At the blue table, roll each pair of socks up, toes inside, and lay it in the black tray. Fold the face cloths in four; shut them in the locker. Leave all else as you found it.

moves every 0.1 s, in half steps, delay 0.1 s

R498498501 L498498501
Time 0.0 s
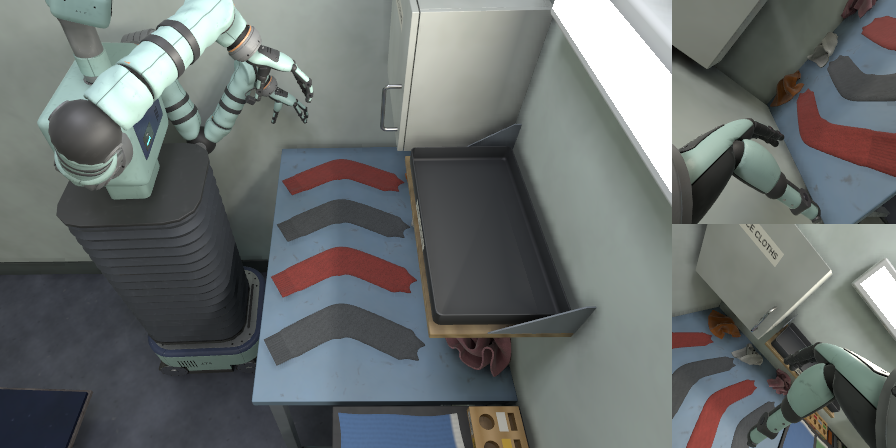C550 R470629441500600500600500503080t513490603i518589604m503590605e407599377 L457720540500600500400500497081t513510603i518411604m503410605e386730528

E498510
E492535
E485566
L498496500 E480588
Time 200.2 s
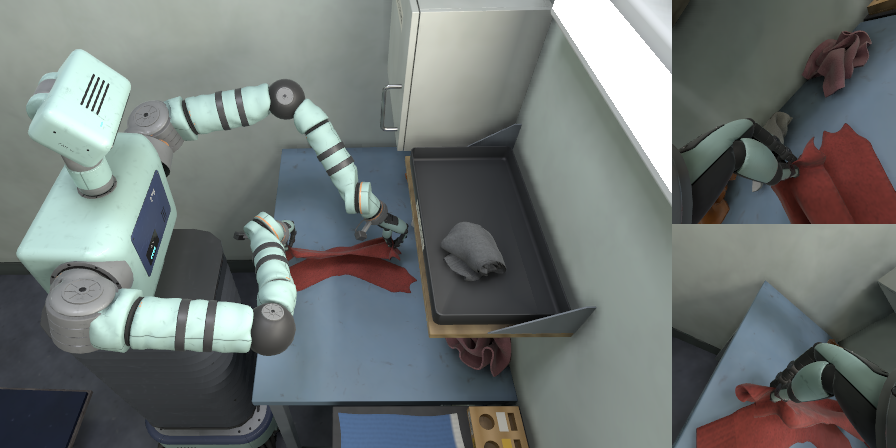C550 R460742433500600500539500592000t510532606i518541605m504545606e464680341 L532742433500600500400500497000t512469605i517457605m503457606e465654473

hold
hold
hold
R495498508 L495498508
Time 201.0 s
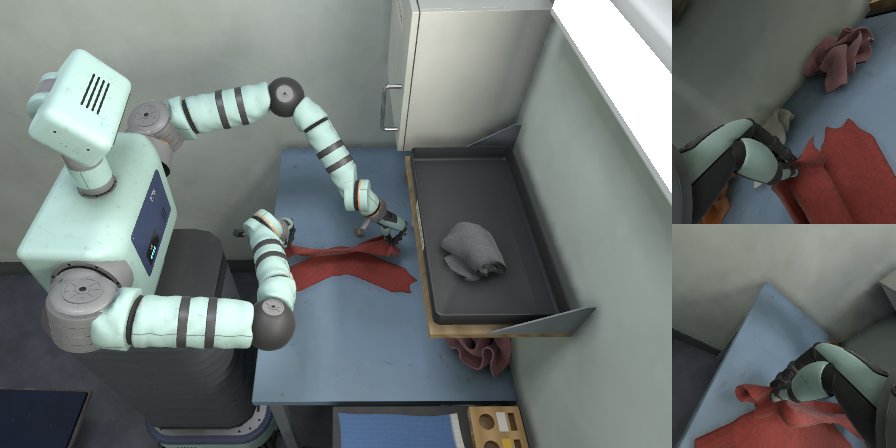C550 R459743436499600500539500592000t510532606i518540605m504545606e464681344 L532743436500600500400500497000t512469605i517457605m503457606e464654476

R490502515t509542476m501484491 L494502518
R494510501 L496510504
R497518488 L497518488
R500520482 L498522480
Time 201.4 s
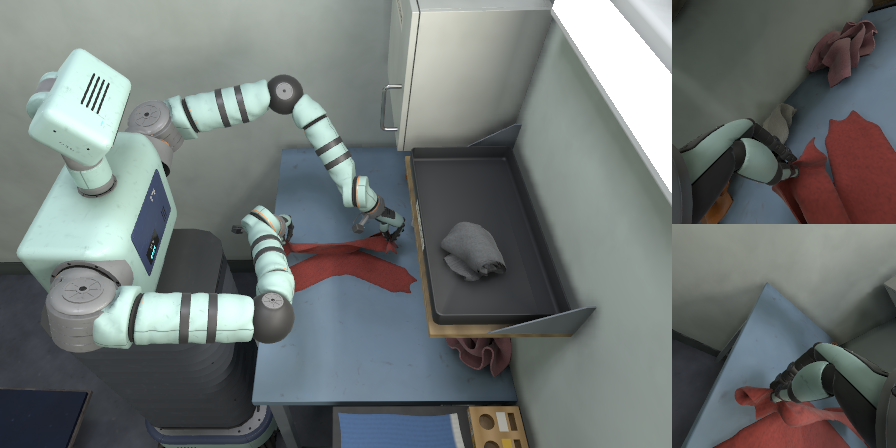C550 R457745439500600500539500592000t509532606i518539604m503545606e463683347 L531744439500600500400500497000t512469605i517457605m503457606e464655478

R500520480 L498520480
R498520478 L498518480
R498518478 L498516478
R498516478 L498516478
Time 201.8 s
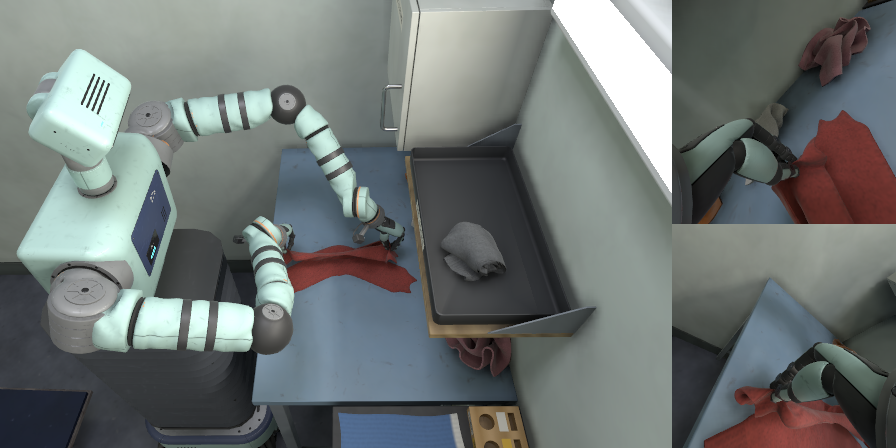C550 R457750435500600500539500592000t509532606i518539604m503545606e463687343 L531750435500600500400500497000t512469605i517457605m503457606e465659474

R498514476 L498516478
R500516476 L496514476
R498516476 L498514476
R498512478 L498512478e502516476
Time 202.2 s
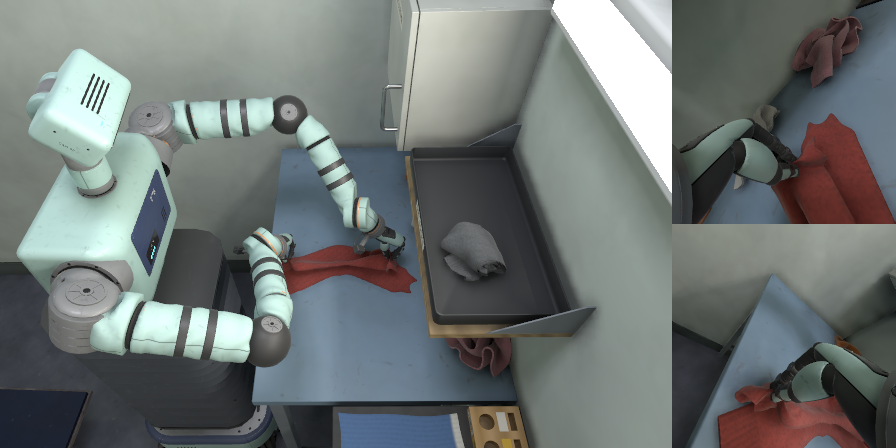C550 R458754430500600500539500592000t509532606i518539604m503545606e462689339 L531754430500600500400500497000t512469605i517457605m503457606e466663470

R498510478 L498510480e502512476
R498510480 L498508478
R500510480 L498508480
R498508480 L498508480
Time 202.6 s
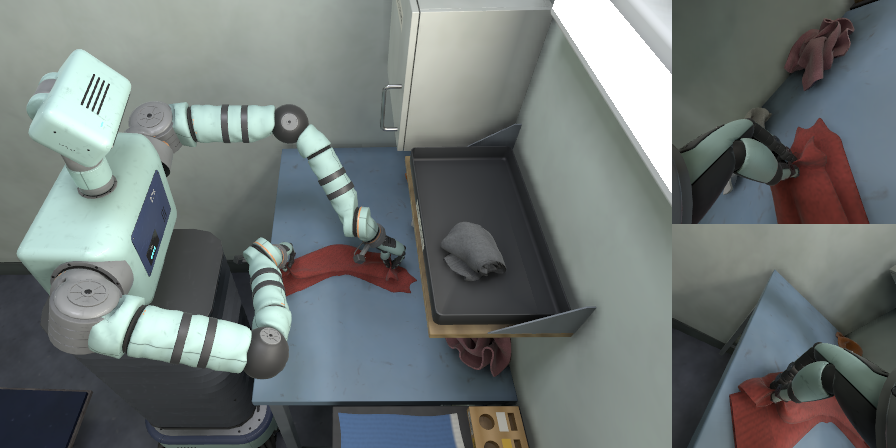C550 R458757426500600500539500592000t509532606i518539604m503545606e461691334 L531757425500600500400500497000t512469605i517457605m503457606e466666465

R498510480 L498510480
R500512480 L498512482
R498512482 L498512484
R497508488 L497506490
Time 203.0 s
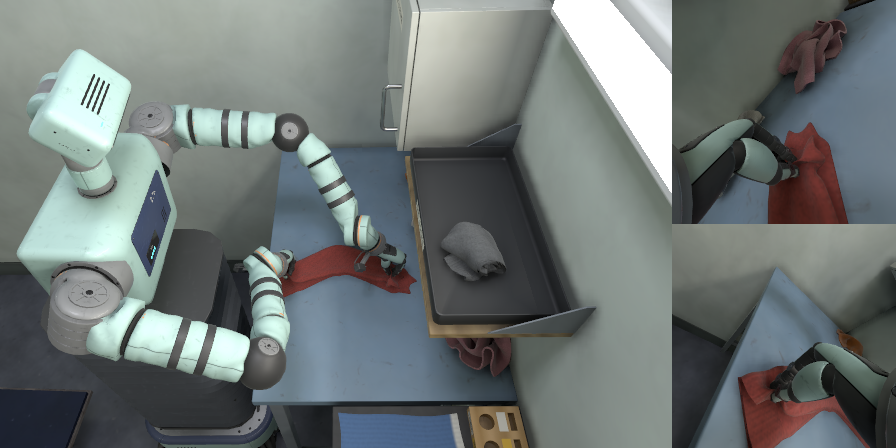C550 R458760421500600500539500592000t509532606i518539604m503545606e460693330 L532760421500600500400500497000t512469605i517457605m503457606e466670461

hold
hold
hold
hold
Rm502485492 Lt506462478
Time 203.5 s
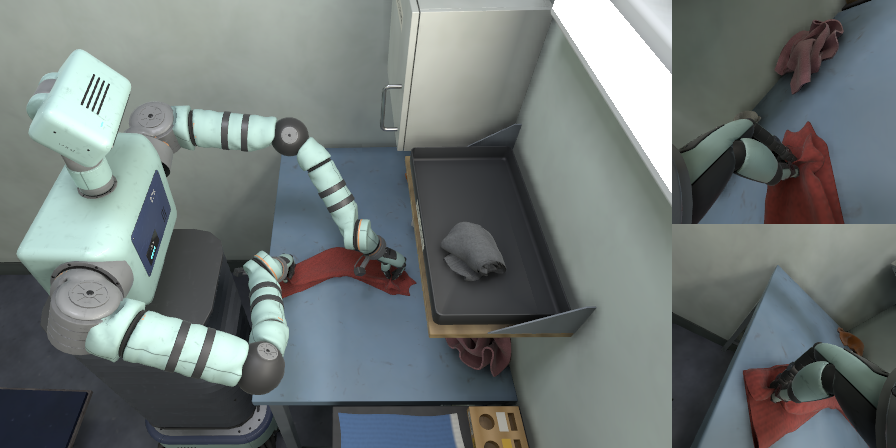C550 R458761420500600500539500592000t509532606i518539604m503545606e459694329 L532761420500600500400500497000t512469605i517457605m503457606e466671460

Rt507529486i499488493m501493495 Lt504473486i499515492m501506495
Rt504502498i500509501m501508499 Lt502496497i500495499m501491499
Rt504483499i500524501m501518500 Lt501513499i500486499m501482500
Rt504478499m501517500 Lt501517500i501481500m501485500
Rt503478499i501522499m501515500 Lt500519501i501481500m500486500
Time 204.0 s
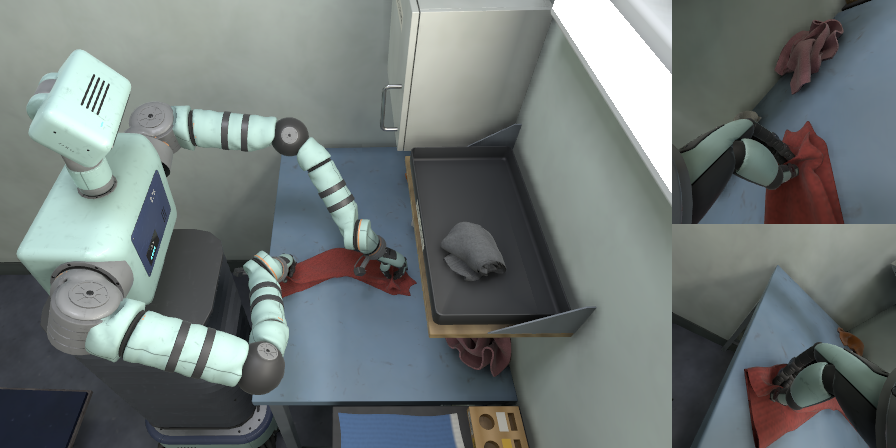C550 R458761420500600500539500592013t512528605i517552606m503556606e459694329 L532761420500600500400500497012t513472604i517449605m504446605e466671460

Rt501490499i500509499m500507499 Lt500509500i500491500m500494499
Rt500497500m500503500 Lt500502500i500498500m500497500
Rt499501500
hold
hold
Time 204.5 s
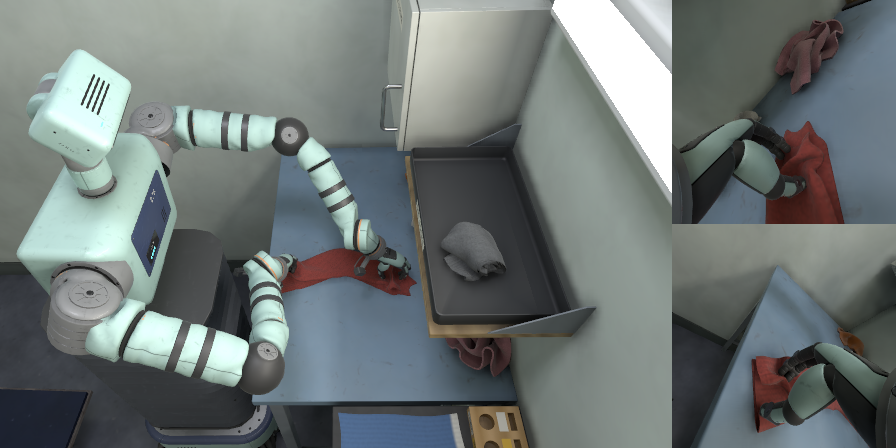C550 R458761420500600500539500592040t512513604i517566605m504566605e459694329 L532761420500600500400500497034t513484604i518437605m504437605e466671460

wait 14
R498494500 L498492500
R500490500 L498490500
R500488500 L496488500
R498488500 L496488500
